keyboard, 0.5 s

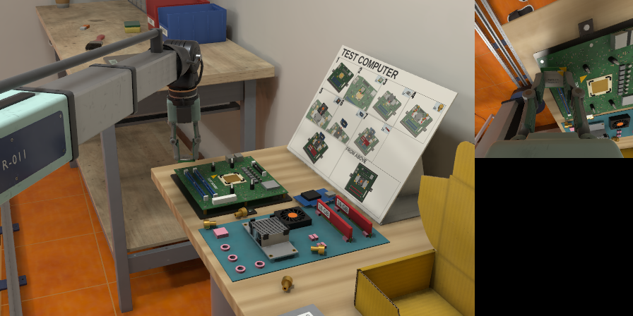R -122 558 1247, 1 100 0, 100 -1 10, 30. Base. Camera 628, 0 42 91, 100 1 0

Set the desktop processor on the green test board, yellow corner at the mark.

> d49 r7 s18 q49 l1 x30
